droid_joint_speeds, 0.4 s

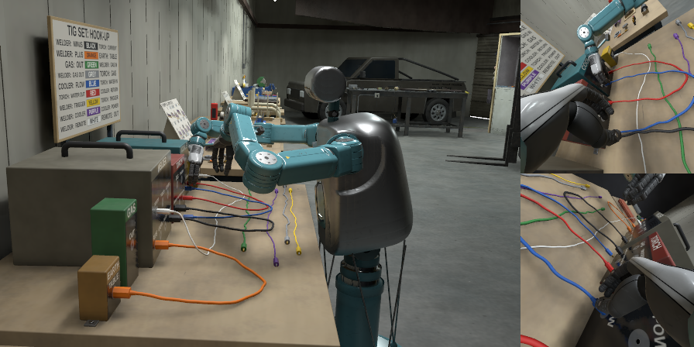R joints 98 35 -75 69 109 -72 -64, 635 -162 882, 16 0 -99, -2 100 0, 13, tips 15 32 124, 23 60 125, 7 60 126. L joints 98 42 -60 118 83 -79 19, 494 88 982, 3 -2 -100, -57 82 -4, 31, tips 15 -24 124, 24 -70 125, 6 -70 125. Torso joints 171. Base. Camera 319 1729 1324, 3 -98 -21, -100 -4 3

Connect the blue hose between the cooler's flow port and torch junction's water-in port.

[0.16, 0.51, 0.02, 1.00, 0.01, 0.05, 0.68, 0.69, -0.001, -0.016, -0.001, 0.002, 0.020, 0.000, 0.000, 0.019, -0.001, 0.00, 0.02, 0.00, 0.06, -0.02, -0.01, 0.10, 0.68, 0.000, 0.000, 0.000, 0.000, 0.000, 0.000, 0.000, 0.000, 0.000, 0.002, 0.000, 0.000, 0.000]
